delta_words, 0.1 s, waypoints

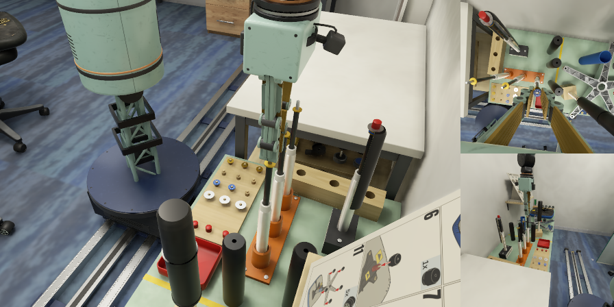R 77 411 502, 0 100 0, -39 0 -92, 21. Base. Camera 799, 0 65 76, 100 0 0

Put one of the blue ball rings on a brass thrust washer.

R down 8 tipaway 0 close 8 B500500500
